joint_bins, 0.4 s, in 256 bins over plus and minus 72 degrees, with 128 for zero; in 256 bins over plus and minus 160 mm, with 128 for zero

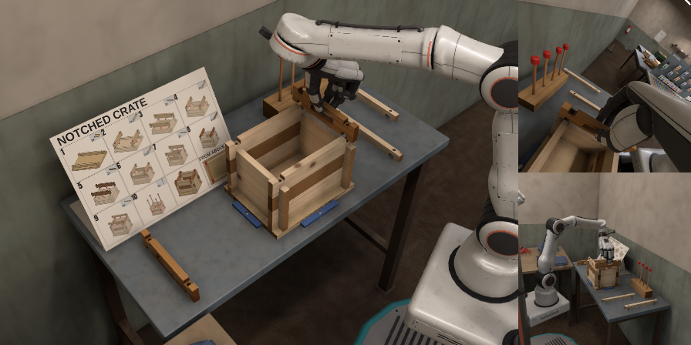R joints -3 9 92 -73 116 79, 543 -109 1034, 3 -3 -100, -37 -93 2, 10, tips 21 50 176, 33 81 179, 9 81 178, -14 61 79, -31 59 72. Torso joints 401. Base. Camera 133 920 1925, 35 -60 -72, -87 -50 0

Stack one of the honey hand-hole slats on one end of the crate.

128 128 130 130 125 131 0 128 128 128 128 128 128 128 128 128 128 128 128 128 128 128 128 128 128 128
